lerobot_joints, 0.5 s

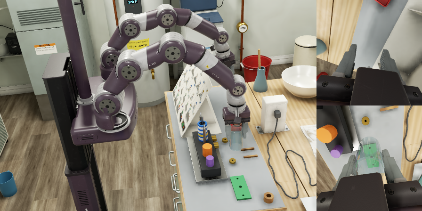R joints 6 37 20 77 1 45 -96, 528 -234 197, 1 1 -100, 100 -1 1, 52. L joints 3 38 32 55 0 49 -84, 590 216 203, 12 0 -99, -98 -17 -12, 51. Torso joints 879. Base. Camera 221 -1419 1131, 1 84 -54, 99 -7 -9
{"right_j1.pos": 5.7, "right_j2.pos": 36.7, "right_j3.pos": 20.5, "right_j4.pos": 77.3, "right_j5.pos": 0.5, "right_j6.pos": 44.7, "right_j7.pos": -95.7, "right_grip.pos": 55, "left_j1.pos": 3.1, "left_j2.pos": 37.9, "left_j3.pos": 31.6, "left_j4.pos": 54.9, "left_j5.pos": 0.3, "left_j6.pos": 48.6, "left_j7.pos": -83.6, "left_grip.pos": 54, "t1.pos": 879.0, "forward.pos": 0.0, "left.pos": 0.0, "turn_left.pos": 0.0}

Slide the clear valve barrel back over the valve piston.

{"right_j1.pos": -5.8, "right_j2.pos": 19.5, "right_j3.pos": 22.0, "right_j4.pos": 91.4, "right_j5.pos": 0.4, "right_j6.pos": 46.7, "right_j7.pos": -84.2, "right_grip.pos": 47, "left_j1.pos": 3.0, "left_j2.pos": 38.0, "left_j3.pos": 31.6, "left_j4.pos": 54.9, "left_j5.pos": 0.3, "left_j6.pos": 48.6, "left_j7.pos": -83.6, "left_grip.pos": 54, "t1.pos": 879.0, "forward.pos": 0.2, "left.pos": 0.1, "turn_left.pos": 0.0}
